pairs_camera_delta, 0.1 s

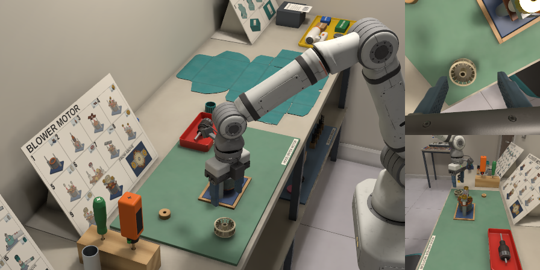R 62 151 1493, 0 83 56, 76 -36 54, 70. Camera 1067, 0 -83 -55

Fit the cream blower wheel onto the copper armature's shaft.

position x=-2 y=+35 z=-4 rotation rx=-0.3 ry=-15.2 rz=-10.2
